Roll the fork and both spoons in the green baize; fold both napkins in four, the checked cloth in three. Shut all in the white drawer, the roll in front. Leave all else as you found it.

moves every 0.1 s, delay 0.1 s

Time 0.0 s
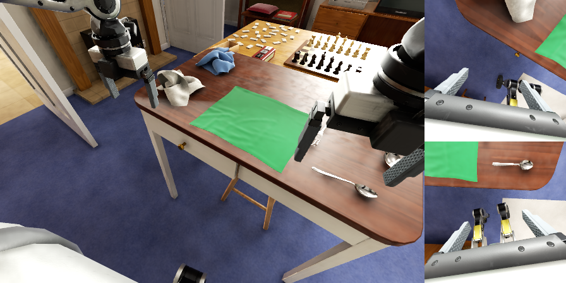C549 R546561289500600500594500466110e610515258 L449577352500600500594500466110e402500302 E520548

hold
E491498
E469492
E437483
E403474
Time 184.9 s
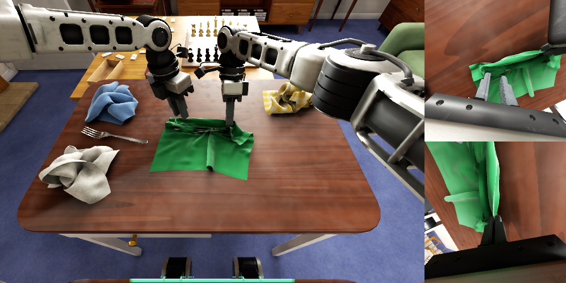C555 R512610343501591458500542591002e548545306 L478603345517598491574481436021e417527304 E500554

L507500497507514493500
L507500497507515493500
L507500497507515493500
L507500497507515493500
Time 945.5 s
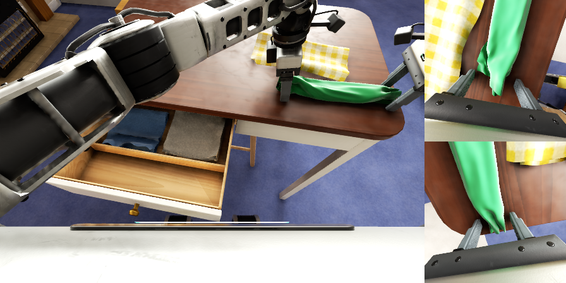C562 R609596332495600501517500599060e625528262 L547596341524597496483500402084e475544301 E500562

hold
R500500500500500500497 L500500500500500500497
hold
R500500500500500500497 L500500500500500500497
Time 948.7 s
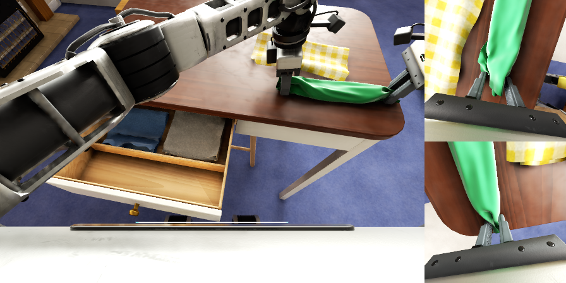C562 R609597332495600501517500599015e625528262 L547596341524597496483500401039e475544301 E500562

hold
R500500500500500500497 L500500500500500500497
hold
R500500500500500500497 L500500500500500500497
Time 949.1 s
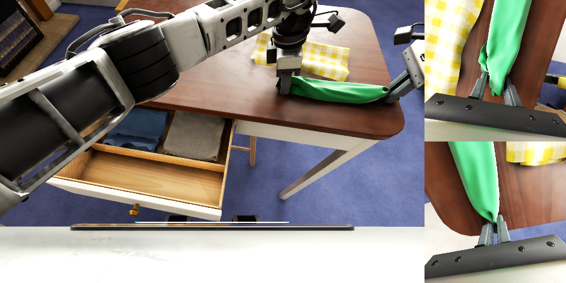C562 R609596332495600501517500599009e625528262 L547596341524597496483500401033e476544301 E500562

hold
L500500501500500500497
hold
L500500500500500500497
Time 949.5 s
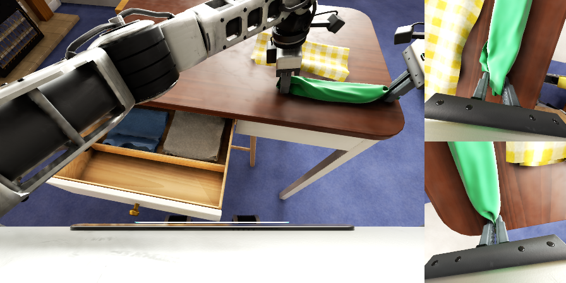C562 R609596332495600501517500599005e625528262 L547596342524597496483500401027e476544301 E500562

hold
L500500500500500500497
hold
L500500500500500500497
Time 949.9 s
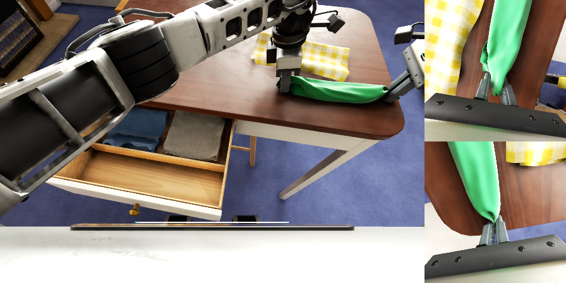C562 R609596332495600501517500599005e625528262 L547596341524597496483500402021e475544301 E500562

hold
L500500500500500500497
hold
L500500500500500500497
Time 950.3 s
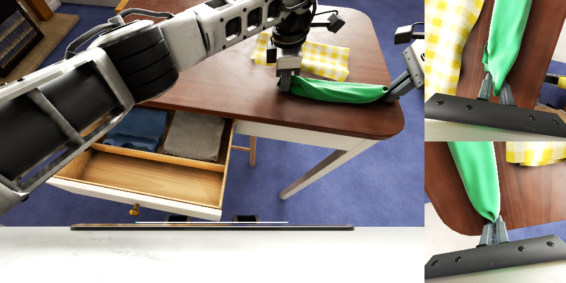C562 R609596332495600501517500599005e625528262 L547596341524597496483500402015e475544301 E500562

hold
L500501500500500500497
hold
L500500500500500500497
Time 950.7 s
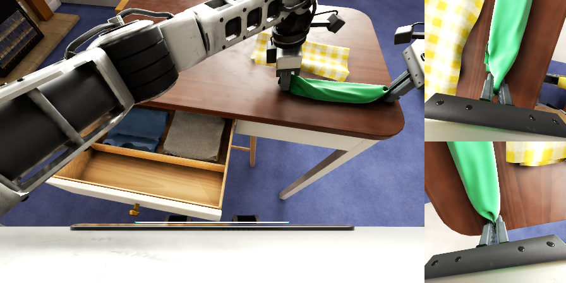C562 R609596332495600501517500599005e625528262 L547596341524597496483500401009e475544301 E500562

hold
hold
hold
R500500500
R500499499 L501498500
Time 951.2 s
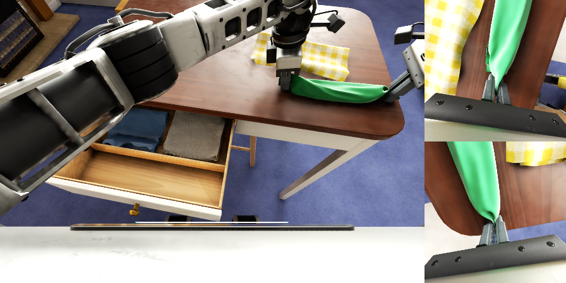C562 R609596332495600501517500599005e625528262 L547596341524597496483500401005e475544301 E500562

R500497499 L500496500500500501500
R499494500500500501500 L500494499
R499492500 L500493499
R499492499 L500492500
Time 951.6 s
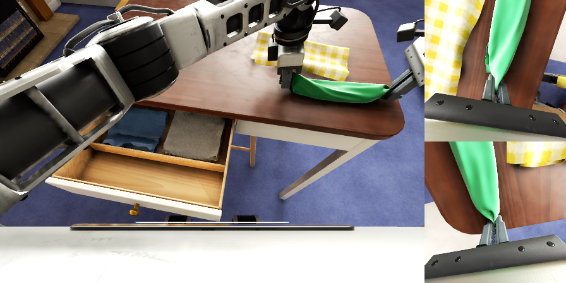C562 R609594332495600501517500599005e625528261 L547594341523597496483500402005e475543301 E500562

R499491499 L500491500500500501500
R499491499 L500491499
R500491500 L500491499500500501500
R500491500500500501500 L499491499
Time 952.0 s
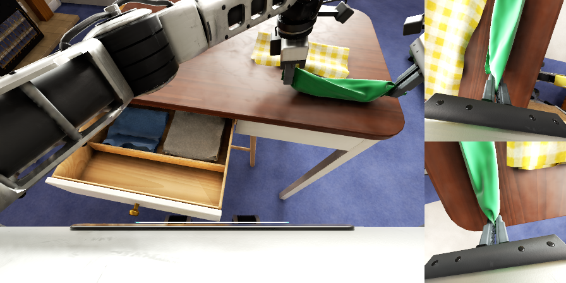C562 R609590331494600501517500599005e625527260 L547590341522597496483500401005e476541301 E500562

R499491499 L499491499500500501500
R499491499 L499491500
R499492499 L500492500
R499493499 L500494499
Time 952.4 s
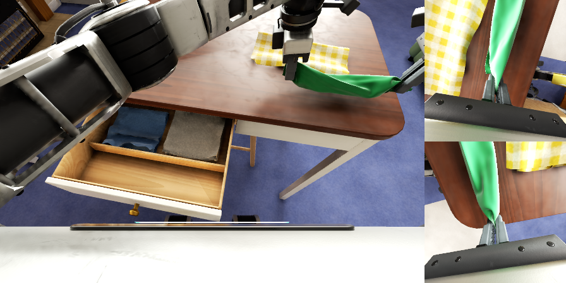C562 R608586331494600501517500599005e626526260 L546586341521598496483500401005e476539302 E500562

R499495500 L500495499
L499497500500500501500
R500499500
hold
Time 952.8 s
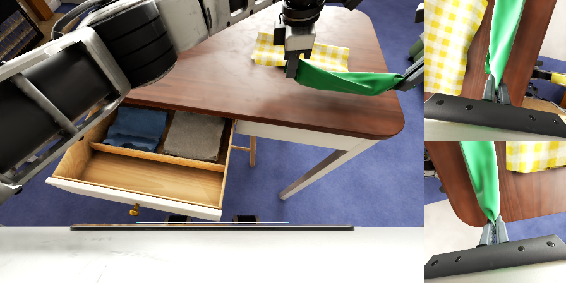C562 R608585331494600501517500599005e626526260 L546585340520598496483500402005e476538302 E500562

hold
L500499500
hold
hold
hold
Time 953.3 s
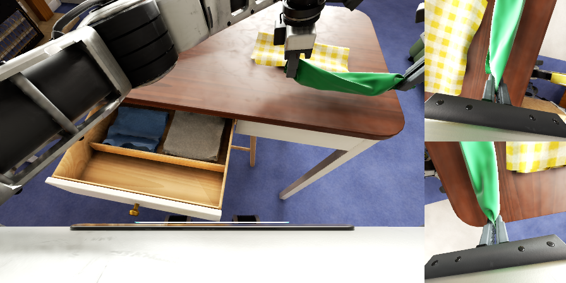C562 R608585331494600501517500599005e626526259 L546585340520598496483500402004e476538302 E500562

hold
hold
hold
R498499500 L498499499
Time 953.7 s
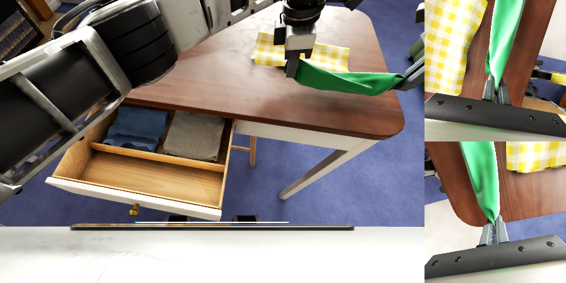C562 R608585331494600501517500599005e626526259 L546585340520598496483500402004e476538302 E500562

R495498500 L495498499
R491495500 L491496500
R487494499 L488495500500500501500
R482493499 L482493499501500502500
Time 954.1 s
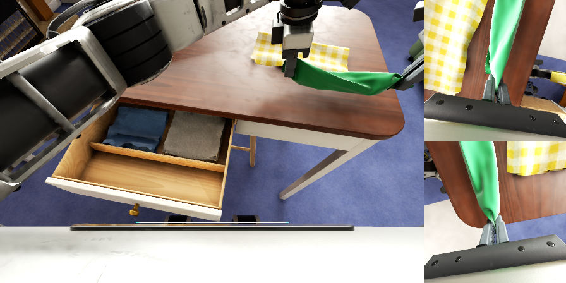C562 R605584331494600501517500599005e625526260 L544583340520598496483500401004e472538304 E500562

R478492499 L478493499
R474492499 L473494499500500502500
R471494499 L470494499
R467496499e496494510 L467495500500500502500e471508505
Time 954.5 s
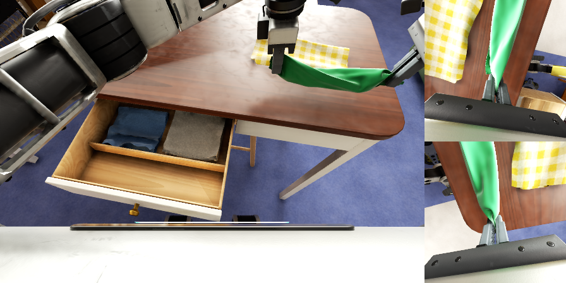C562 R597581330494600501517500599005e625526262 L535581340517598497483500401004e464540306 E500562

R464497499e495492512 L465497500
R463498500 L463498499500500501500
R463498500 L462499499500500501500
R462499499 L462499500500500502500
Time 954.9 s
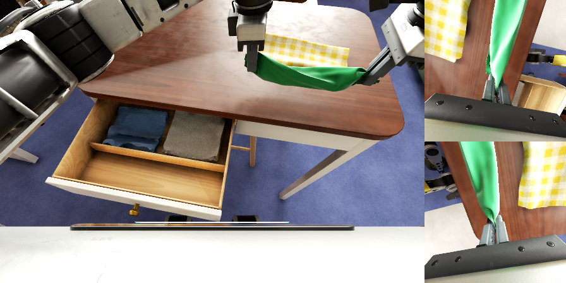C562 R582580330494600501517500599005e622524267 L520580340516599498483501401004e450543308 E500562

R462498499 L462498500
R462498500 L463498499
R462498499 L462499499499500501500
R463499498 L462499498500500502500
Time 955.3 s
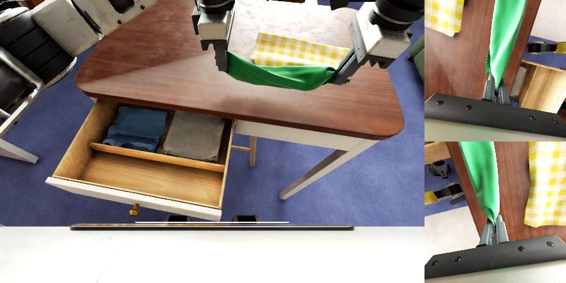C562 R563579330494600501517500599005e616523278 L502579339514599498483500401004e431545307 E500562

R463499497e485496520 L463499498e468496494
R462499496e483495520 L463499496500500501500e465492492
R462499495e481497521 L462499495500500501500
R463500494e482498519 L462499493
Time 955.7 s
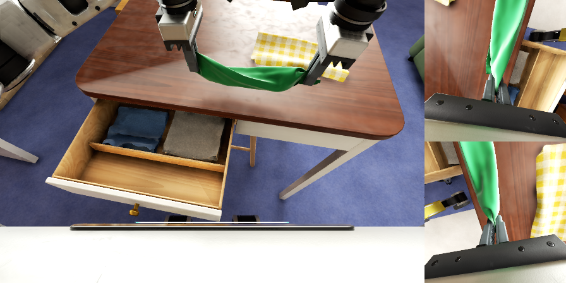C562 R547579328494600501517500599005e608522288 L485578338512599499483501401004e417543303 E500562

R463500493 L463500492499500501500
R463499492 L463500492500500502500
R463499492 L463500492
R463500492 L463500492
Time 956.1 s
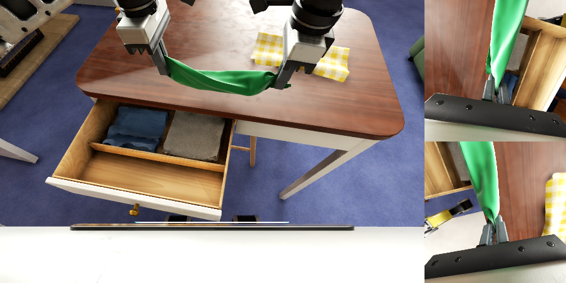C562 R533579325494600501517500599005e601521294 L471578335511599499483500401004e407543298 E500562

R463500492 L463500492499500501500
R465500490 L465500491
R466500488500500501500e475496513 L466500489
R469501485 L469500486499500501500
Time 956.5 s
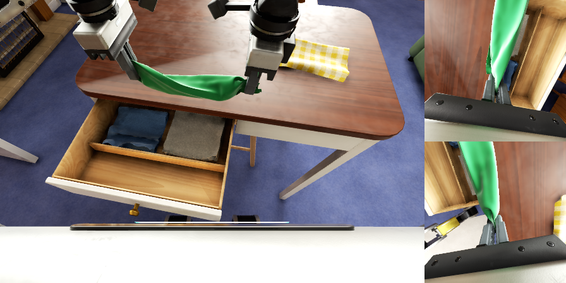C562 R517579321494600501517500599005e590521302 L455578331510600498483500401004e395543289 E500562

R472501483499500501500 L471500483499500502500
R475501479498500501500 L475502478498500502500
R477501476498500500500 L477502475498500501500
R479502474498500500500 L479502474498500501500
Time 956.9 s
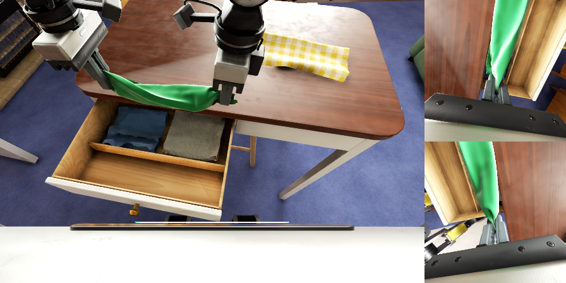C562 R503579313493600499517502598005e578521307 L441579322507600496483498401004e383541277 E500562

R480502473497500501500 L480502474497500501500
R481504473497500501500 L482503474497500501500
R483505474497500501500 L483505474497500501500
R486508475497500501500 L486508475497500501500
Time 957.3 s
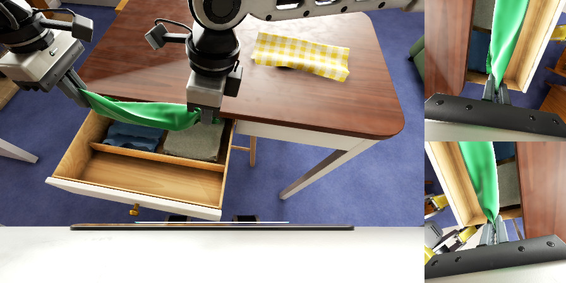C562 R495580302492600496517505598005e571522309 L434580312506600493483495402004e378539268 E500562

R489510476497500501500e486504502 L489510477497500501500
R492513477497500500500 L492513478497500501500e492494481
R495514479497500500500 L493515478497500500500
R496516481497500501500 L495516481497500500500
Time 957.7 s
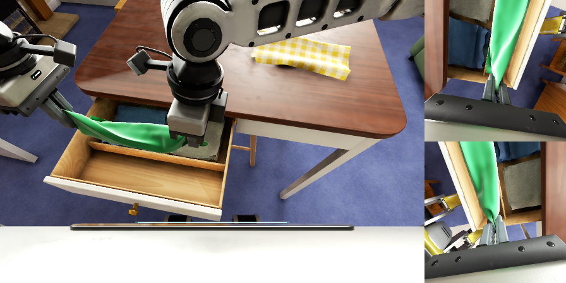C562 R490585291492599491517510598005e565524310 L428585301505599489483490402004e373535256 E500562

R497518483497500501500 L497517483497500501500
R497517487498500501500 L497517487497500501500
R498518490498500501500 L497518490
R498519493 L499519493498500500500
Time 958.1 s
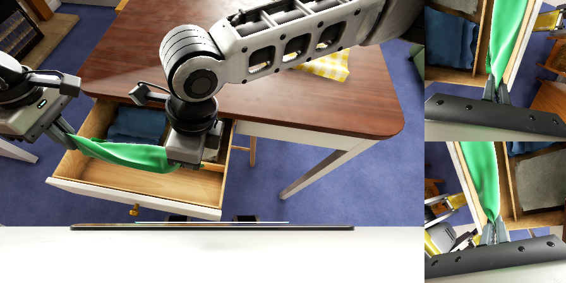C562 R489592285491599488517514598005e563529310 L427592295504599485483486402004e372536253 E500562

R499519496498500500500 L499519496
R500519497 L499519498499500500500
R500518498499500500500 L500519498499500500500
R500517499 L500517499499500500500
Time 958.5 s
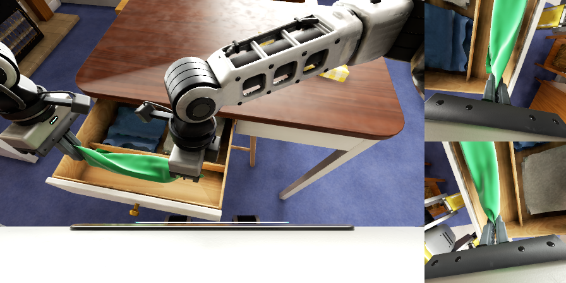C562 R488602282491598485517516597005e562536310 L426601292504598483483484403004e372538253 E500562

R500516499499500500500 L500516499
R500515499 L500515499
R500514499 L500514499
R500513499 L500513500
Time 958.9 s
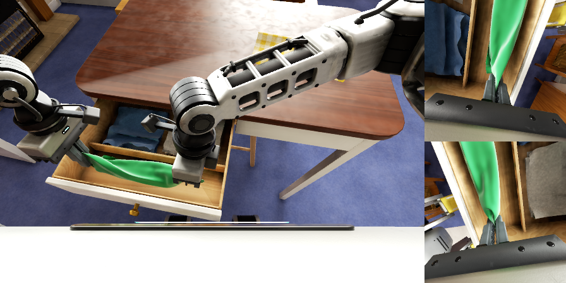C562 R488609282491598484517518597005e561540309 L426608292504598482483483403004e373540253 E500562

R500512499 L500512499
R500510500 L500510500
R500508500 L500508500
R500505500 L499505500
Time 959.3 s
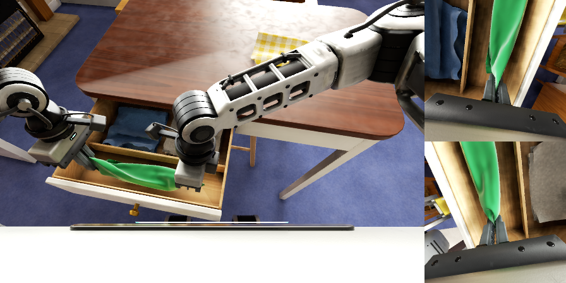C562 R488614281491598484517517597005e561543308 L427613292504598482483483403004e373542254 E500562

R500503500 L499503500
R500502500 L500502500
hold
hold
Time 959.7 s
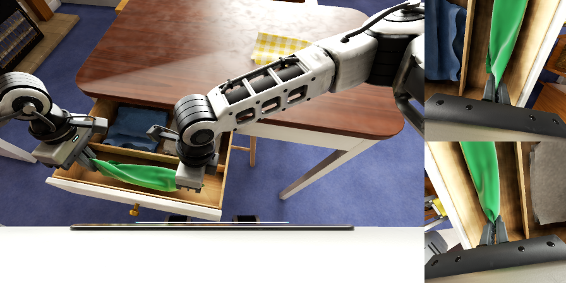C562 R488615281491598484517517597005e561543308 L426615292504598482483483403004e373542254 E500562

hold
R500500500 L500500500
R500502500 L500502500
R500504500 L500504501
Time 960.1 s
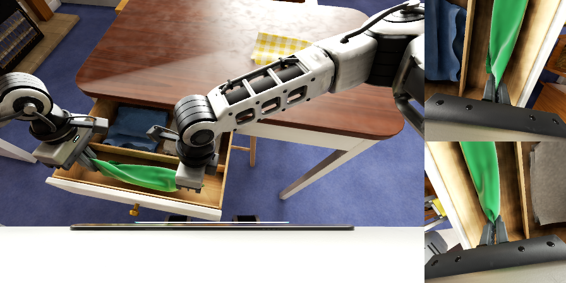C562 R488615281491598484517517597005e561543308 L426615292504598482483483403004e373542254 E500562

R500506501 L500505501
R500506501 L500506500
R500506501 L500507500
R501506501 L500507501
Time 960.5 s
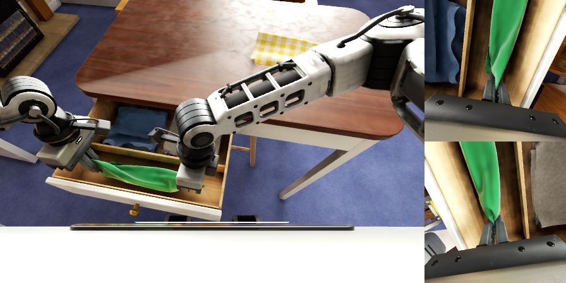C562 R488618282491598484517517597005e561545308 L426618292504598482483483403004e374543254 E500562

R501507501 L500507502
R501507502 L500507502
R501506502 L500506502
R501506503 L500506503
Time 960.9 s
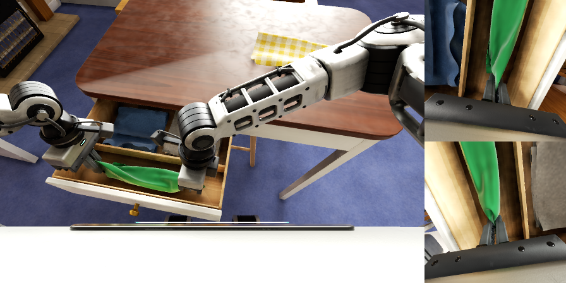C562 R488621282491598484517517597005e561546307 L426621293504598482483483403004e374545255 E500562

R501506503 L500506503
R501506503 L500506503
R501507503501500500500 L500506503
R501507503 L500507503501500500500
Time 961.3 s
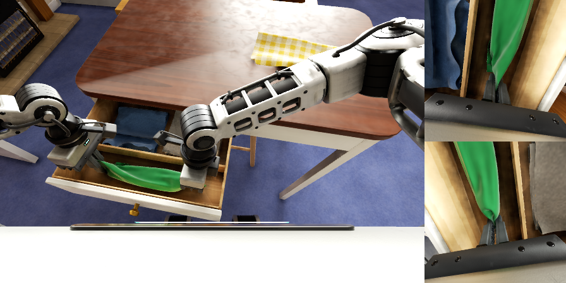C562 R489624284491598484517517597005e561548307 L426623294504598482483483403004e375547256 E500562

R501506502501500500500 L500506502
R501504501501500500500 L500504502501500500500
R500502501 L500503502
R500501501
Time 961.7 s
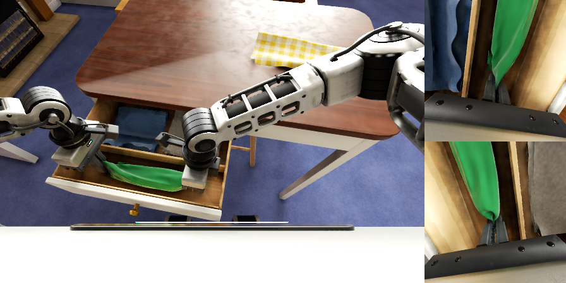C562 R489626285491599486517516597005e561549307 L426625295504599483483484403004e375548257 E500562

hold
hold
R500500500500500500529 L500500500500500500530
hold
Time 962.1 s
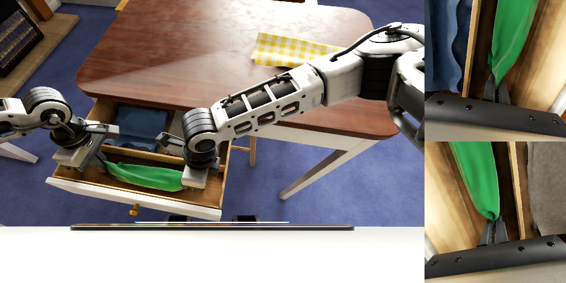C562 R489626285491599486517516597008e561549307 L427626295504599483483484403009e375548257 E500562

hold
hold
hold
hold
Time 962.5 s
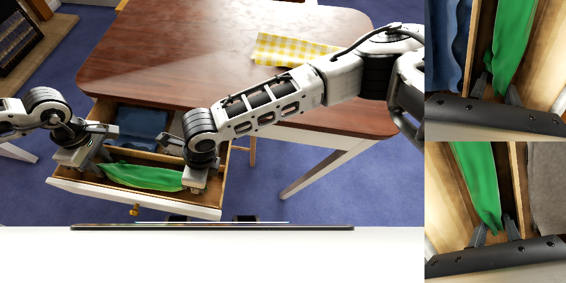C562 R489626285491599486517516597034e561549307 L426626295504599483483484403034e375548257 E500562

hold
R500498500 L500498500
R500496500 L500495500
R501492500 L499492500
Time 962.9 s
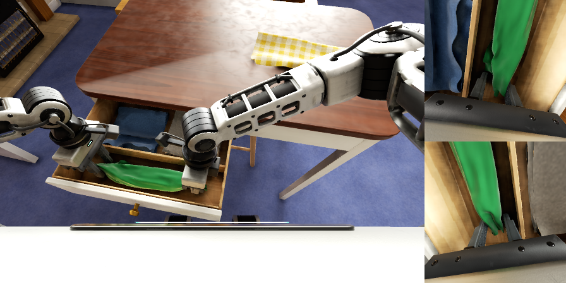C562 R489625285491599486517516597034e561549307 L427625295504598483483484403034e375548257 E500562

R501489500 L499489501
R501487501 L500487502
R502485502 L500485502
R503480502501500500500 L499480502501500500500
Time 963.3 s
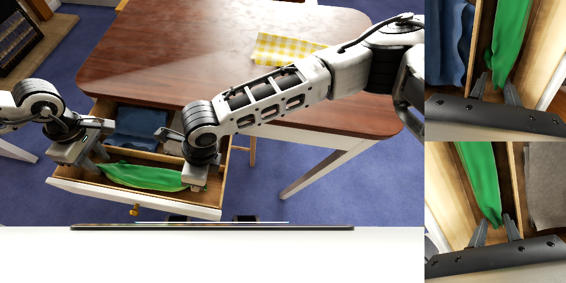C562 R490621285490599486517516597034e562546307 L426620295504599483483484403034e375546256 E500562

R504475502502500500500e505481504 L499476503
R505471504502500500500 L500472504502500499500
R506469504502500500500 L500469506502500498500
R506469504502500500500 L500469505502500499500
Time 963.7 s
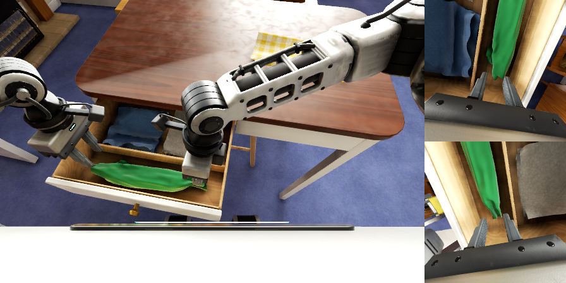C562 R492609286490599488517513598034e565539309 L426609297505599486483487402034e373542255 E500562

R505472504502500500500 L499472505502500499500
R504479503 L500479504
R503486502501500500500 L500486502
R501493501 L500493501
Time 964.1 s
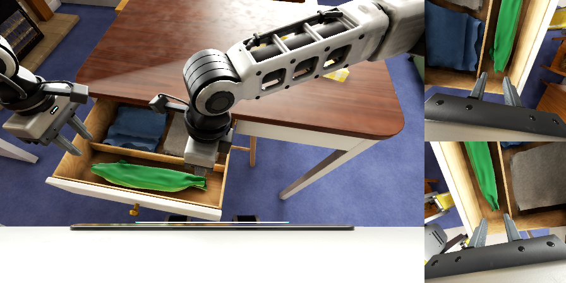C562 R494598288490599491517510598034e569531309 L426598299507599488483489402034e372538254 E500562

hold
hold
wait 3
L500501500
hold
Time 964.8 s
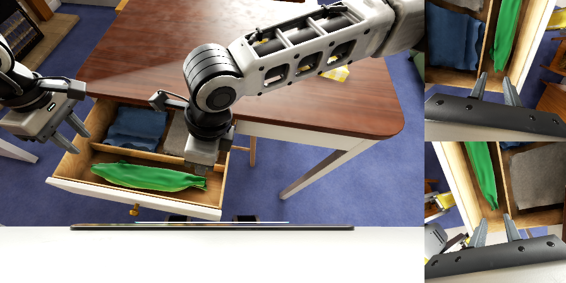C562 R494597288490599491517510598034e569531309 L426597299507599488483489402034e372538254 E500562

hold
hold
R503497503500500500526 L503497503501500500466
R506493506501501500500 L506493506502500499500
R511487511 L511488511503501499500
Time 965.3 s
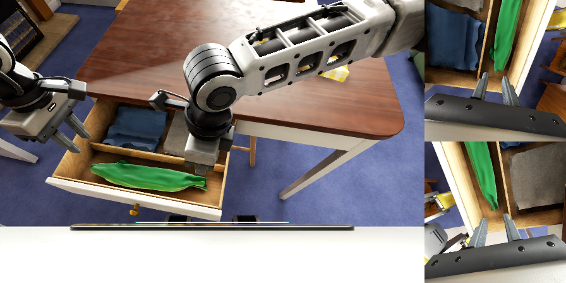C562 R495596289490599492517510598057e570530309 L427596300507599489483490402000e373538255 E500562

R515483515502501500500 L515483515504502498500
R519480519502502499500 L519480518505502498500
R521480520502502499500 L522480521505501498500
R524483521502502499500 L527483522505501498500
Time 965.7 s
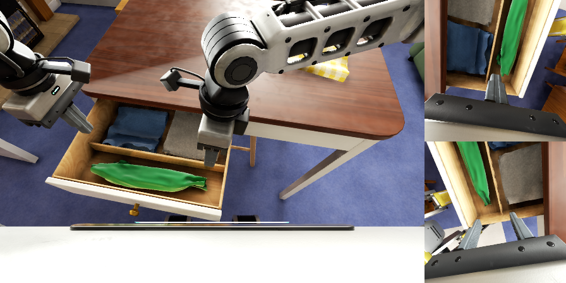C562 R500590294490599494519508598060e577526307 L432590306509599494481496402000e374540260 E500562

R528487521 L532487524505501498500
R531492522e529493486 L538491525504501498500
R533495523501501500500e529495484 L541495525504501498500
R533497523e528496483 L543497526504501499500
